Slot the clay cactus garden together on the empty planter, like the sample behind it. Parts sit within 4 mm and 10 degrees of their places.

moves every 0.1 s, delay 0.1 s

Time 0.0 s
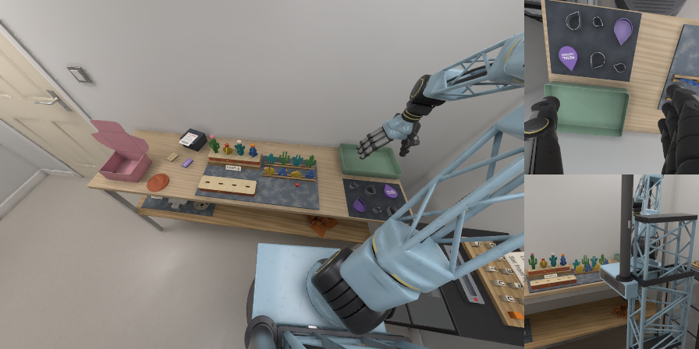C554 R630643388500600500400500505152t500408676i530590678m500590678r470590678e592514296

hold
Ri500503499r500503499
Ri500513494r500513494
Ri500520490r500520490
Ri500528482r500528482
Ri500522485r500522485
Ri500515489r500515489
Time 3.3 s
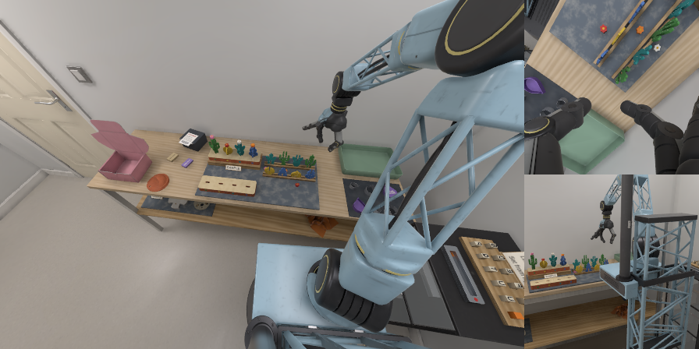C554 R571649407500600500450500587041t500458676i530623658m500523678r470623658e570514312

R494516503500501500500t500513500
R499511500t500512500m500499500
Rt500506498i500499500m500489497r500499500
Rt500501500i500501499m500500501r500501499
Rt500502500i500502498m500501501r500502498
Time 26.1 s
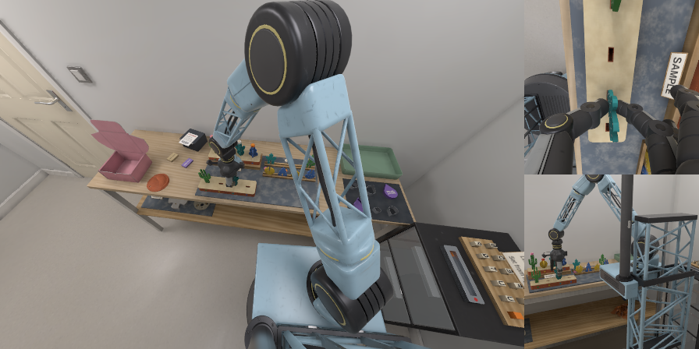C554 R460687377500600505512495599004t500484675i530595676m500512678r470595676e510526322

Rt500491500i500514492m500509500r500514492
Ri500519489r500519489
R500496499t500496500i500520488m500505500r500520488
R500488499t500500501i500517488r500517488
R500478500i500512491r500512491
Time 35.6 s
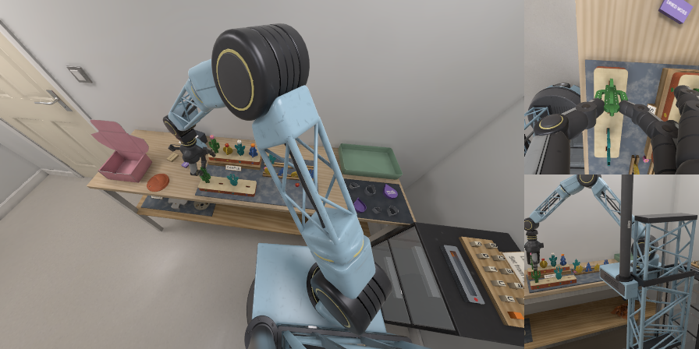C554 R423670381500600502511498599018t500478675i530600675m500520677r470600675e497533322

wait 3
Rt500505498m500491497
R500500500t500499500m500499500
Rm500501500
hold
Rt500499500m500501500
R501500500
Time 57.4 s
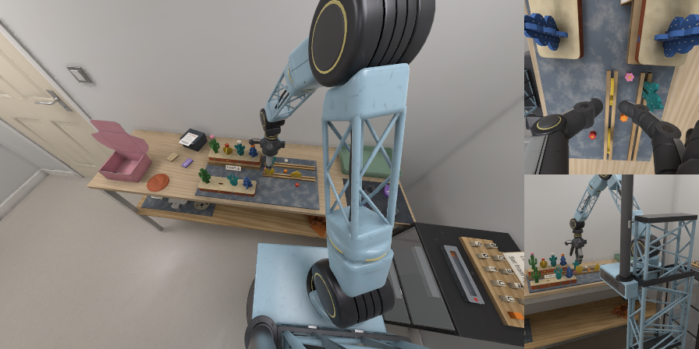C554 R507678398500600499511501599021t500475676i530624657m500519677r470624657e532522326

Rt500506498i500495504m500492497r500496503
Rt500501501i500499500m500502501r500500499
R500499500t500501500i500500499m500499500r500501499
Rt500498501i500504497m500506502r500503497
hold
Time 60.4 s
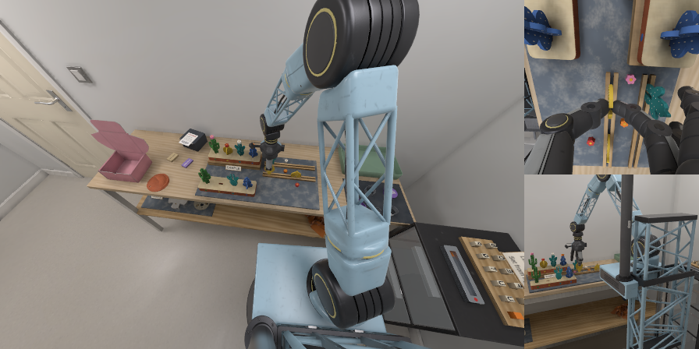C554 R506681398500600500511500599000t500486675i530602673m500509677r470604672e531524329

R478453494r500496502
R465453490501500500500
R456460487
R449469485i500498501r500497501
R444477484500500500500
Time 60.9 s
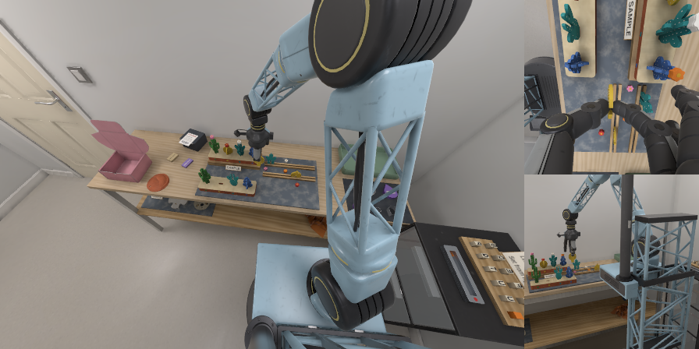C554 R490658393500600502512498599000t500486675i530596676m500509677r470599675e530515313

R442486483501500500500
R440494483r500497501
R440504483
R442514484501500500500
R449527485
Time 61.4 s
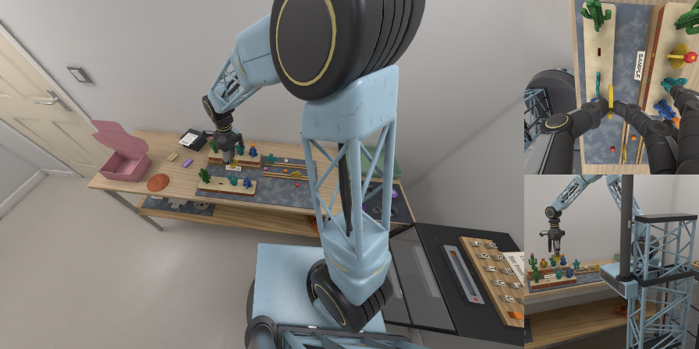C554 R458654384501600503512497599000t500486675i530594677m500509677r470595676e518516309

R457537487501500501500
R472541492
R486539496
R496530499
R499521500
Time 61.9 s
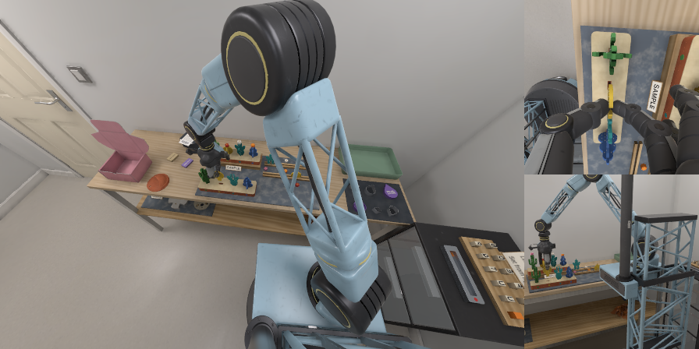C554 R441674379501600504512496599000t500486675i530594677m500509677r470594676e503526316

R500511500
hold
hold
hold
hold
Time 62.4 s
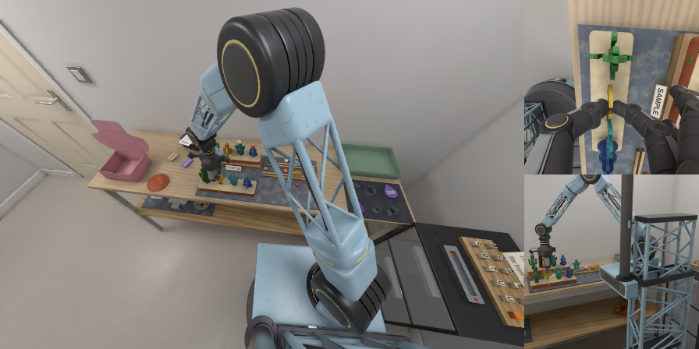C554 R441678379500600504512496599000t500486675i530594677m500509677r470594676e501528318

R501500500
R501502500
R501504500500501500500
R501505500
R501505500
R501504500
R500504500
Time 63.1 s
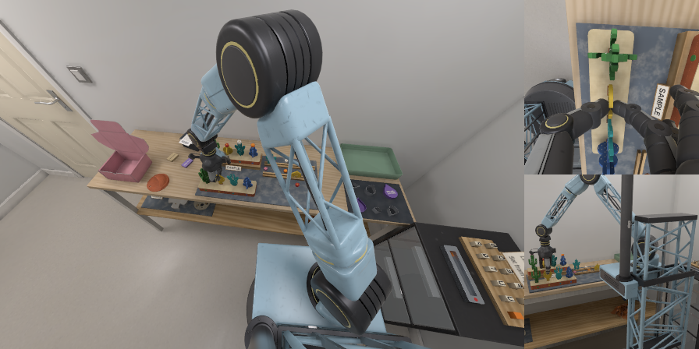C554 R442680379500600504513496599000t500486675i530594677m500509677r470594676e500529319

R500503500e501501503
R500503500e501501503
R501503500e500502502
R500504499m500486494e499502502
R500505499
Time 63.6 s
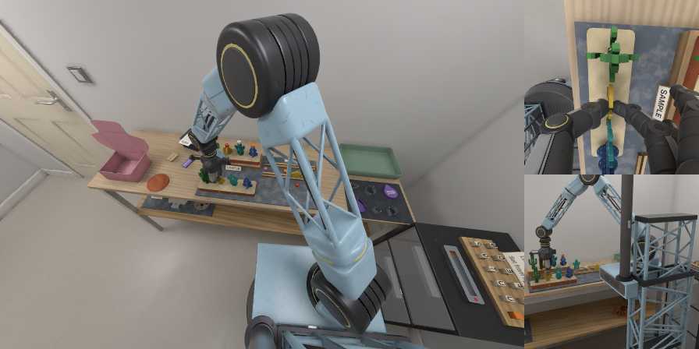C554 R441682379500600504513496599000t500486675i530594677m500509677r470594676e500530320

R501506500
hold
R500501500
hold
hold
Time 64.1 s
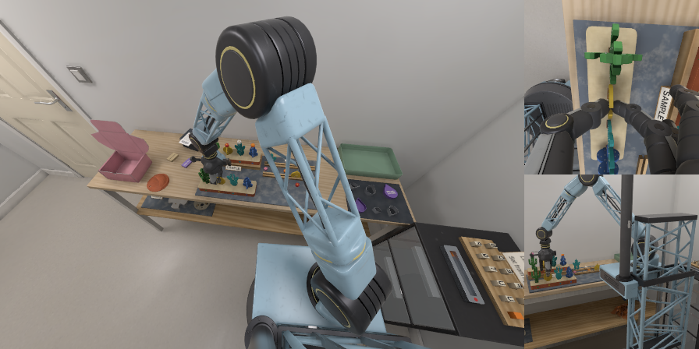C554 R442684379500600504513496599000t500486675i530594677m500509677r470594676e499531321

Rt500508497m500488495
R500501500t500503499m500495498
Rt500499500m500501500
hold
Rt500499500
Rt500499500m500500499
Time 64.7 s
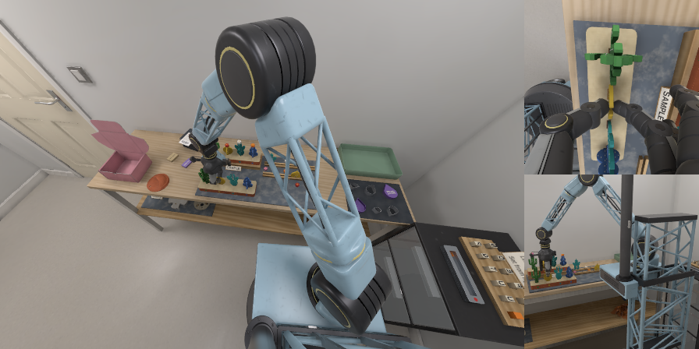C554 R441685379500600504513496599003t500485675i530594677m500511678r470594676e499531321

Rt500498500m500502500
Rt500493500i500507497m500508500r500507497
Rt500492500i500517491m500510500r500518490
R501496500t500494501i500517491m500507501r500520489
R501488500t500498501i500516490r500518488
R502478500i500512491r500514489
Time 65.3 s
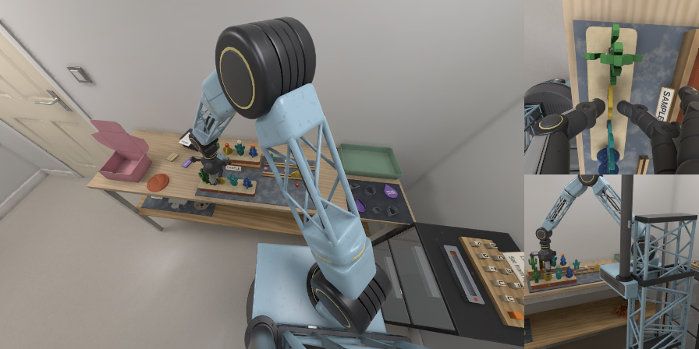C554 R442684379500600504513496599018t500478675i530608670m500519677r470609669e499531321

R506469501i500512490r500510492
R517466503500504500500t500497500m500503500
R537469505500511500500t500494500i500506495m500507500r500503497
R552476507499518500500t500490500m500510500r500501499
R559484507499523500500t500489500i500501499m500511500
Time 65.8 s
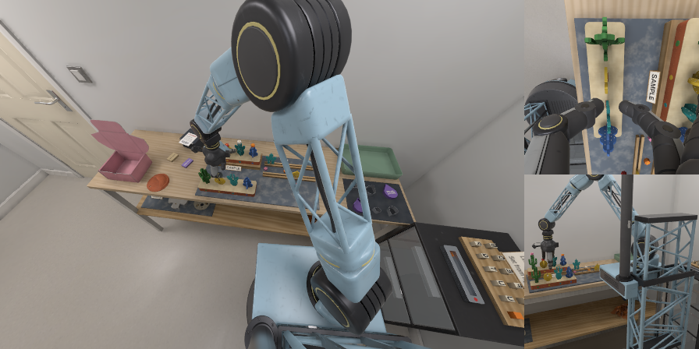C554 R450669380500600505520495598024t500475676i530623658m500522678r470624658e508522314

R561491508499527500500t500488500m500512500
R562495509499530500500t500488500m500512500
R563498509499531500500t500487500m500512500
R563501509499533500500m500509500
R562503508499533500500
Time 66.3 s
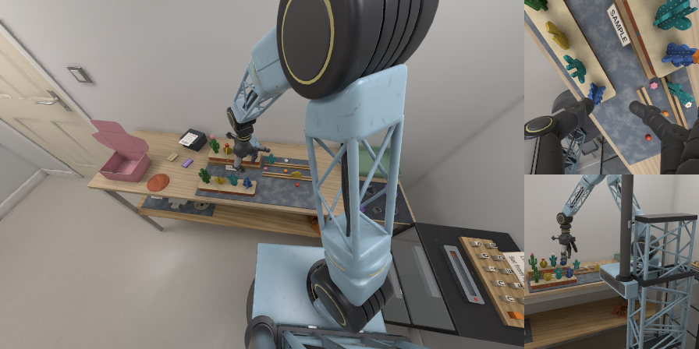C554 R483664385501600503566497575057t500459676i530624657m500539678r470625657e521515309

R562505509499533500500
R562506509499532500500
R562508508499530500500
R561511508500528500500t500499500
R560515508500525500500
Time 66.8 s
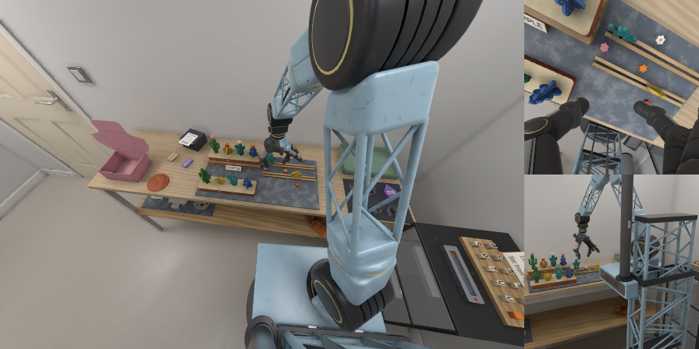C554 R516667390500600500597500523068t500454676i530624657m500545678r470625657e529514311

R555518507500521500500
R545521506500514500500
R532521504501508499500
R516519502
R505513501
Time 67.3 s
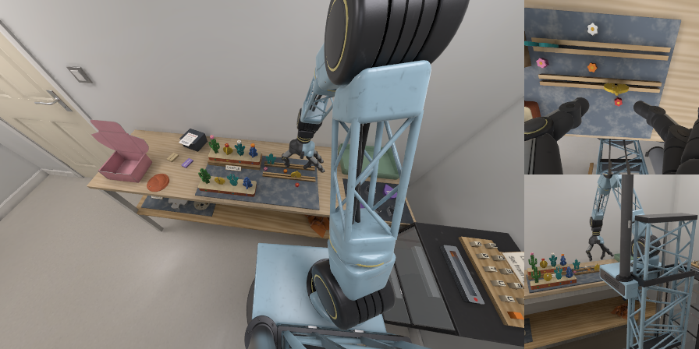C554 R543677394500600500599500489068t500453676i530624657m500545678r470625657e535518321

R501507500500500500500
hold
hold
hold
R500505500
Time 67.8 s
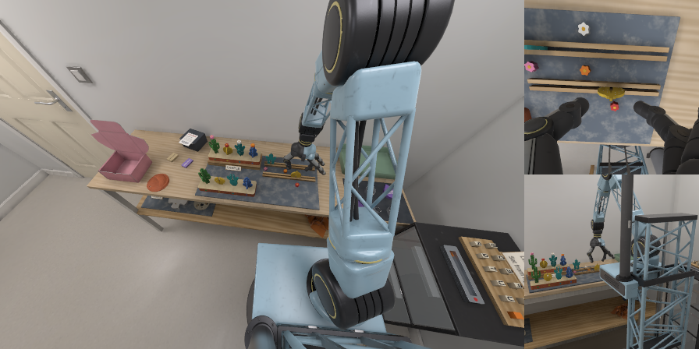C554 R544681394500600500599500488068t500453676i530624657m500545678r470625657e535520324

R500511500
R500519500
R500524500
R500525501
R499522500t500502500m500498500
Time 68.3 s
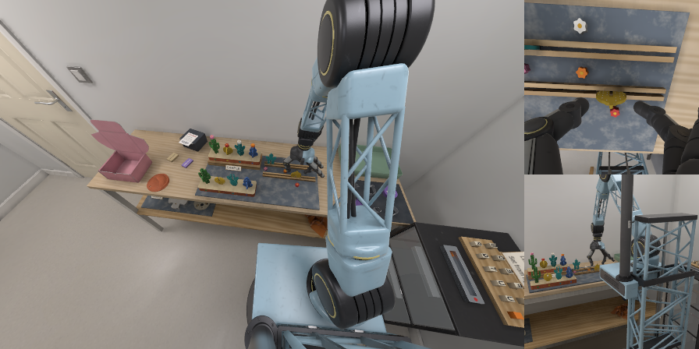C554 R544688394500600500599500488068t500453676i530624657m500545678r470625657e535524329

R500516500t500505500m500495500
R500510500
Rt500505500m500495500
R500501499t500505500m500495500
Rt500502499m500497499
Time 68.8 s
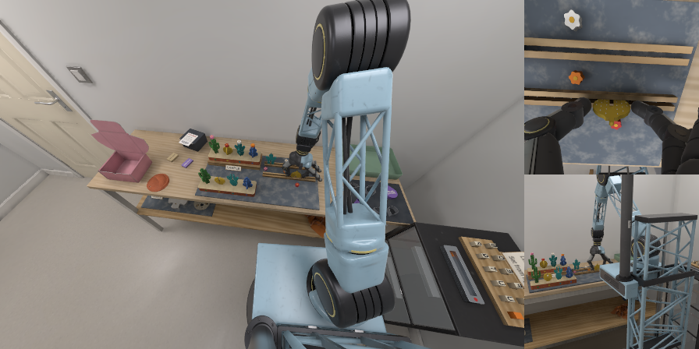C554 R544696394500600500599500488060t500457676i530624657m500540679r470625657e534528335

Rt500506499i500497503m500491498r500497503
Rt500510498i500493506m500485496r500493506
Rt500513498m500481496r500493506
R500498500i500492506m500483496r500492506
R500492500i500492506m500482496r500492506
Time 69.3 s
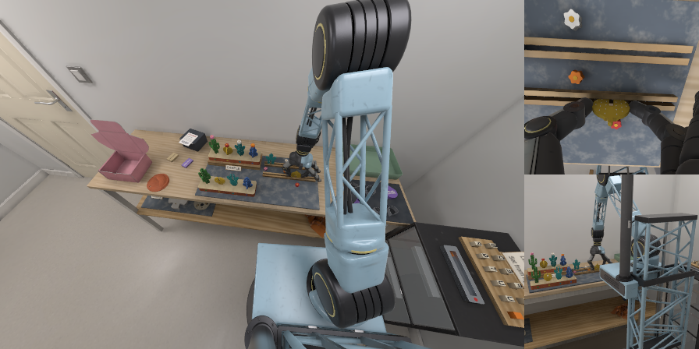C554 R544696394500600500599500488052t500460676i530619662m500536678r470619662e534528335

R499484500i500492506m500483497r500492506
R494476499500499500500t500510498i500492505m500485497r500492505
R486469498500496500500i500492505m500486497r500492505
R471466496500490500500t500509498i500492505m500487497r500492505
R456465494500483500500t500508498i500492505m500488497r500492505
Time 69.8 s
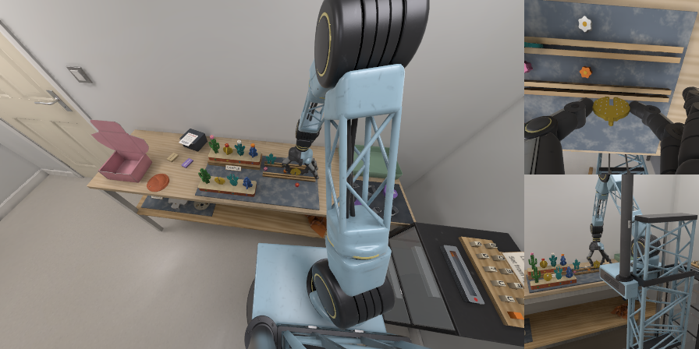C554 R541686394500600500600500491052t500461676i530608670m500536678r470608670e533522327

R446468493500478499500t500507499i500493504m500488498r500492504
R442473492499474499500m500489498r500495502
R440477492499471500500m500488498r500497501
R439480492499469501500i500498501r500496502
R439482491500468501500
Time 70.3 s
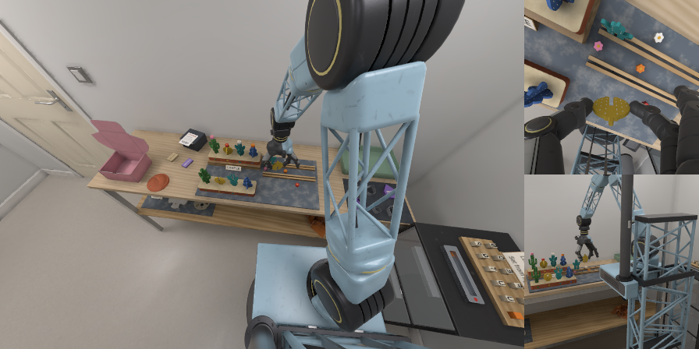C554 R513670389501600500594499533053t500461676i530599675m500537678r470598675e527515312

R438485491500467500500
R438487491500467500500i500499500m500489498
R437489492500468501500
R437492492499470501500t500507499i500499500m500490498
R437496492499471500500i500497501
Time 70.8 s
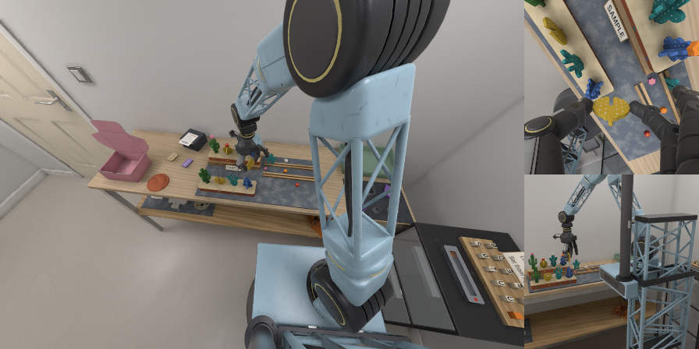C554 R479662384500600501557499582053t500460676i530597675m500537678r470595677e521515309

R436500491500474501500
R439505491500478501500
R449513493500484501500
R462521495500491501500
R480522497500496501500
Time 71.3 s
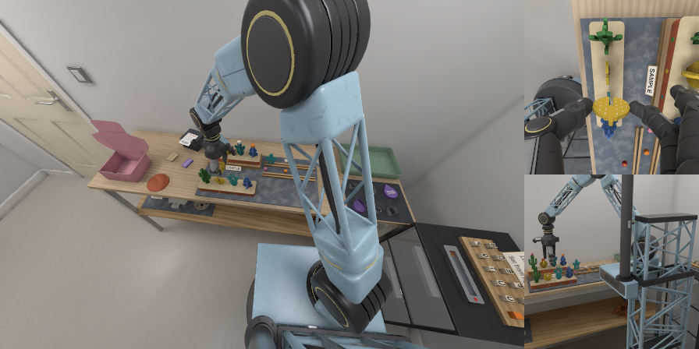C554 R447663379501600500516500599053t500460676i530595676m500537678r470595677e509522314

R494517499
R500509501
hold
R501500500
hold
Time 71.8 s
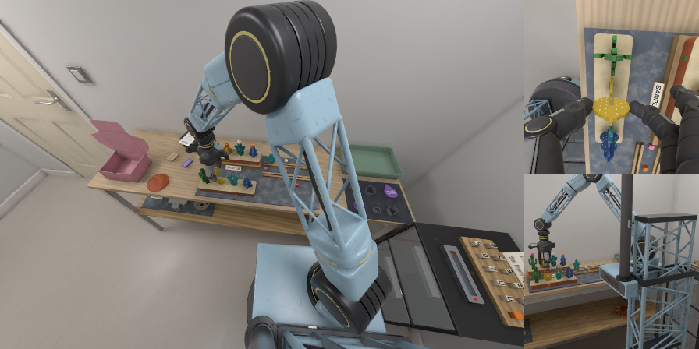C554 R441671378500600500512500599053t500460676i530595676m500537678r470595677e504526317

hold
hold
R500501500
R500504500500499500500
R500508500
R500512500
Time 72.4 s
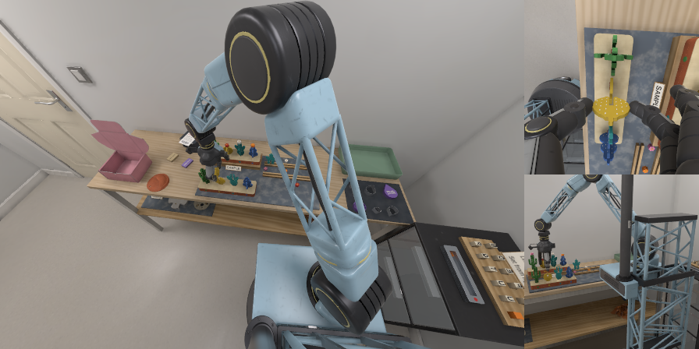C554 R441672379500600500511500599053t500460676i530595676m500537678r470595677e504526318

R500517500
R501520500
R501518500
R500514499e499507509
R500515499e498508510
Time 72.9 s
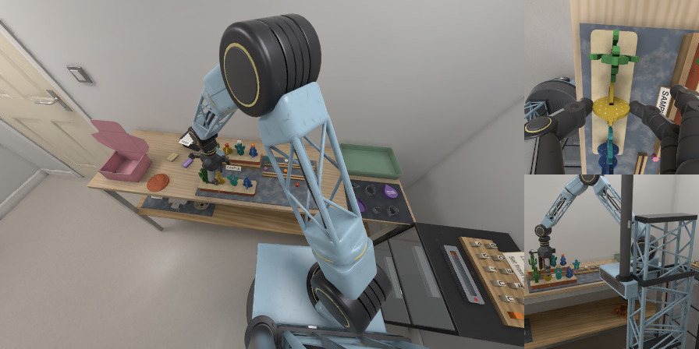C554 R441681378500600500511500599053t500460676i530595676m500537678r470595677e501530321

R500518500e494509509
R500515500e494507506
R500509500e496505504
R500504500e498502501
R500501500e500501500
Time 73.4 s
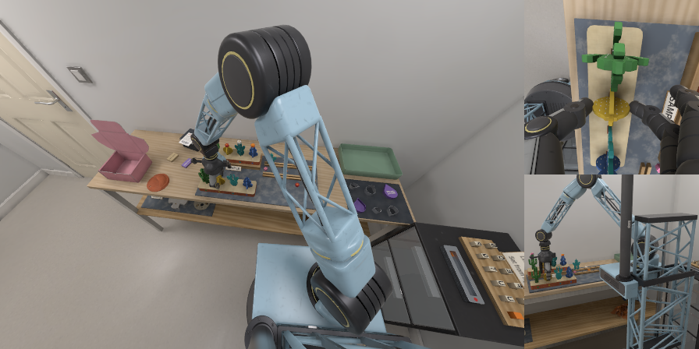C554 R441689378500600500511500599053t500460676i530595676m500537678r470595677e498534325

hold
hold
R500500500t500505499m500493499
R500501500t500502500m500498500
Rt500499500m500501500
hold
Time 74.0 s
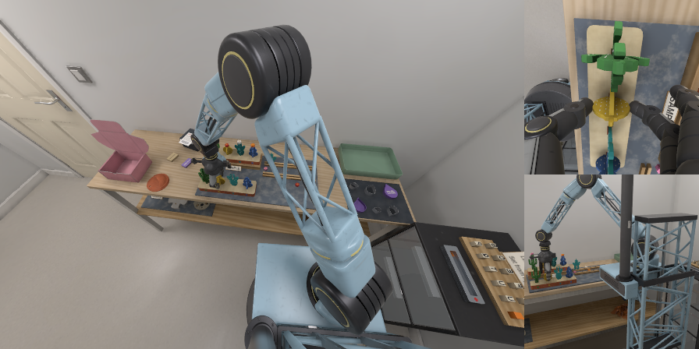C554 R441689379500600500511500599054t500460676i530595676m500537678r470595677e498534325

Rt500499500
Rt500499500m500501500
Rt500497500m500503500
Rt500492500i500510495m500508500r500510495
Rt500492500i500517491r500517491
R500495500t500495500i500517491r500522486
R500486500i500516489r500519487
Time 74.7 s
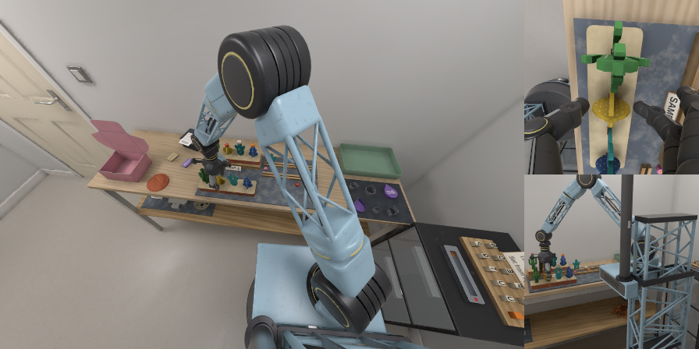C554 R441689378500600500511500599069t500453676i530606671m500545678r470606671e498534325

R501476500i500514489
R501469499i500512491r500508493
R504463502499502500500r500504496
R511460506499505500500i500504497r500503497
R524462513500512500500t500502500m500497500r500504496
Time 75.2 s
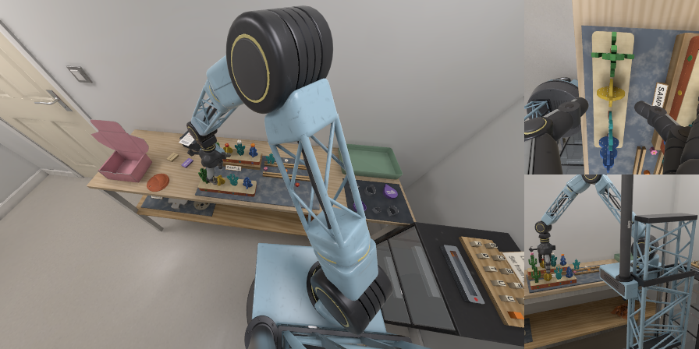C554 R442673379500600500513500599071t500452676i530624658m500546678r470620661e504528320

R539468522500522500500t500505499i500497502m500493499r500503498
R549477527499531500500t500501500i500499500m500499500r500505496
R553485531499537500500i500501499m500501500
R553491530500539499500
R551496529500539499500
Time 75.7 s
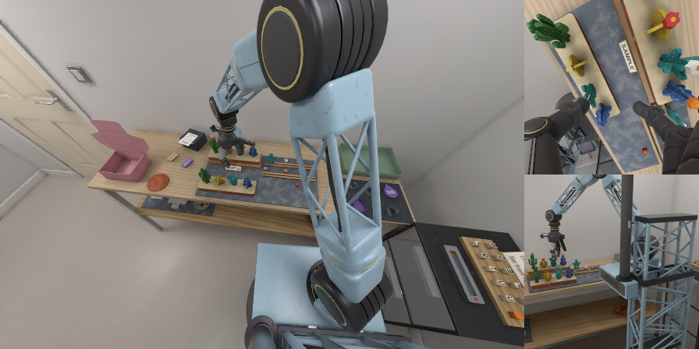C554 R465659393499600500561501579067t500454676i530624657m500544678r470624658e514520315

R551499529500539500500
R552502530500539499500
R553506530500538499500
R554511530500536499500
R550516528501530499500
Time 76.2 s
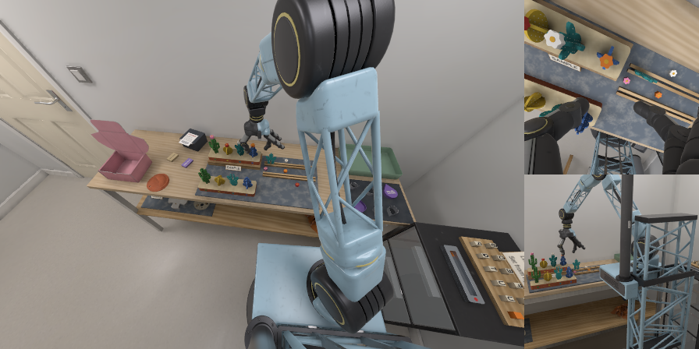C554 R493661409499600499599501517068t500453676i530625657m500544678r470623658e518522319

R541520523501521500500
R528522516501512500500
R515520508500505499500
R504514502500501499500
hold
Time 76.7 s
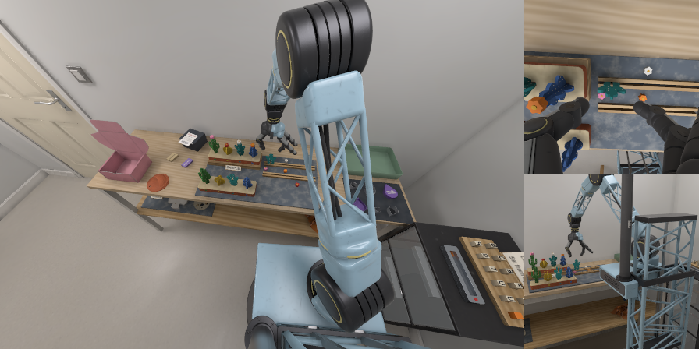C554 R509671418500600499599500488068t500453676i530625657m500544678r470623658e519528330

R500501500501500500500
hold
hold
R500505499
R501511499
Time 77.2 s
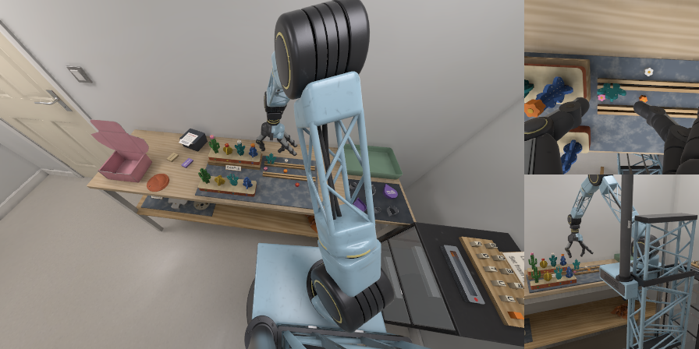C554 R509672419500600500599500488068t500453676i530625657m500544678r470623658e519528330

R501519500
R500524500
R500525500
R500522500t500502500m500498500
R501516500t500505500m500495500
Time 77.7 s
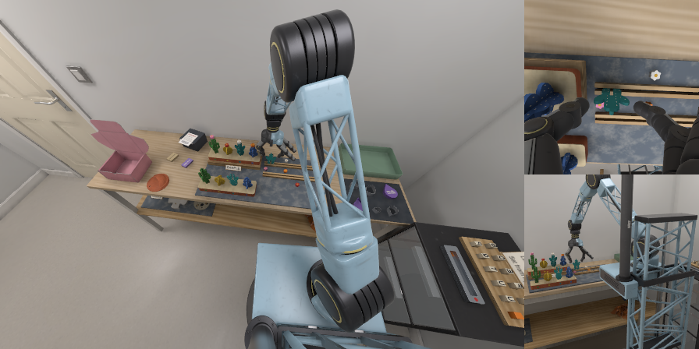C554 R509683419500600500599500488068t500453676i530625657m500544678r470623658e517533335

R500509500
R500503500t500505500m500495500
Rt500502500r500501499
Rt500506499i500496503m500491498r500499500
R500500500t500510498i500493506m500485497r500496504
Rt500513498i500493506m500482496r500492506
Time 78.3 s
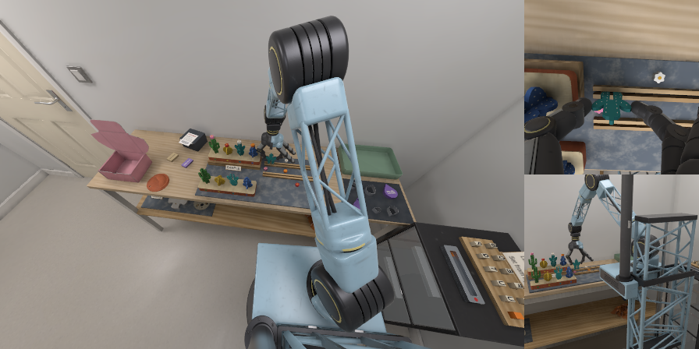C554 R509687419500600500599500488058t500458676i530624657m500539678r470622659e517535338

Ri500492506r500492506
R500499500i500492506m500482496r500492506
R500492500i500492506m500483497r500492505
R499485499t500510498i500492505m500485497r500492505
R495478495500497500500i500492505m500486497r500493504
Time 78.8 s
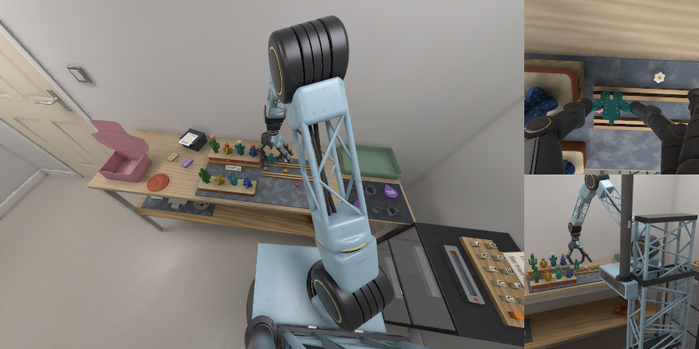C554 R509686418500600500599500488055t500460676i530613666m500538678r470611668e517534337

R488473490500492500500t500509498i500492505m500486497r500492504
R477469480500482500500t500508498i500492505m500487497r500493504
R467468472500472500500i500492504r500494503
R463471470500465499500r500494503
R465475472500463499500r500496502
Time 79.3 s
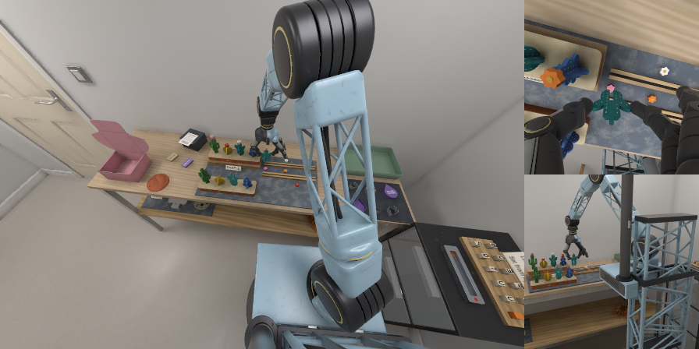C554 R499671410500600501599500514055t500460676i530601674m500538678r470600674e518525325

R467478473499462500500t500510498i500496502m500486497r500496501
R467479473499462500500m500485497
R467481472499463500500i500497501
R465482471500463500500
R463481470500463500500
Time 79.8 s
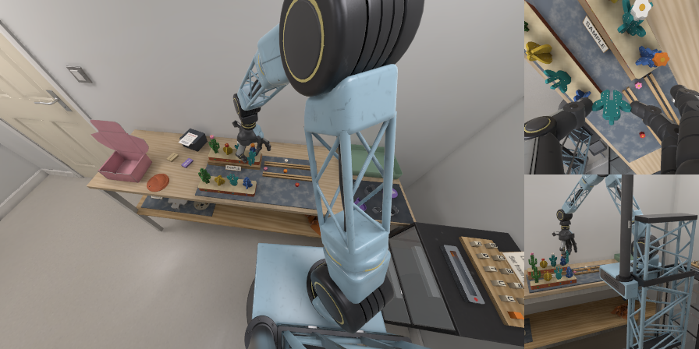C554 R481659395500600501565499576055t500460676i530595676m500538678r470594676e521517313

R461482467499465500500
R463486469499473500500
R468492474500482500500
R479500484500491500500
R491507492499497501500
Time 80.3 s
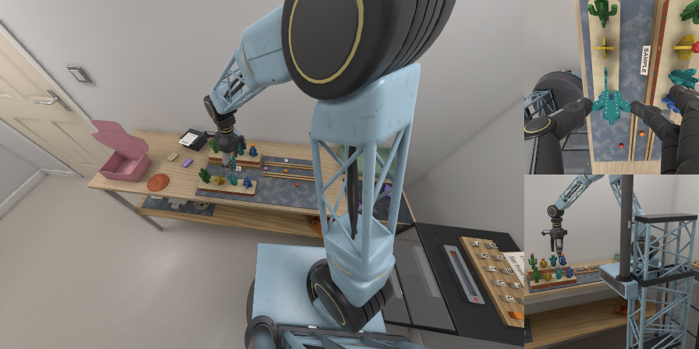C554 R462651378500600502514498599055t500460676i530594676m500538678r470594676e521514305

R498507498
hold
hold
R500502501
R500504502
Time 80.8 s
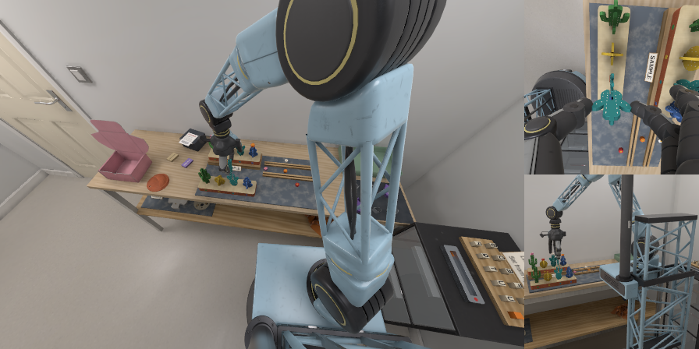C554 R460653376500600501512499599055t500460676i530594676m500538678r470594676e520514306

R500507501
R500511500
R500517499
R500521500
R500522500
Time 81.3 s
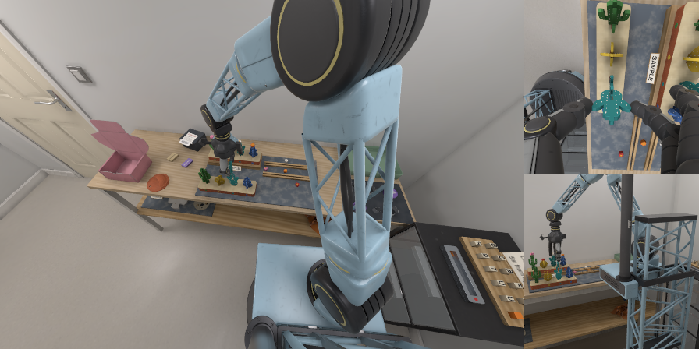C554 R459659377500600501512499599055t500460676i530594676m500538678r470594676e518516309

R500520500
R500516500
R500512500
R501515499
R501520500
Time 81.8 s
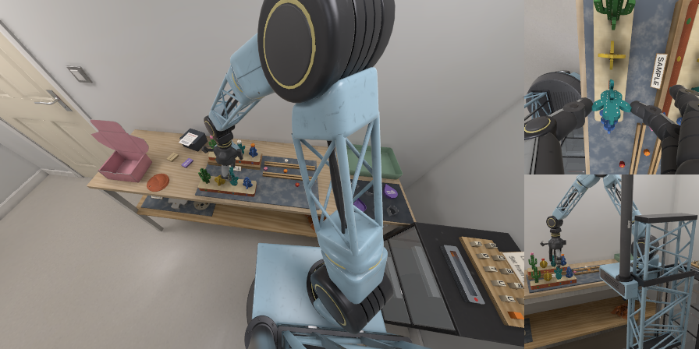C554 R459668377500600501512499599055t500460676i530594676m500538678r470594676e515519313

R500522500
R500519500
R500513500
R501508500
hold
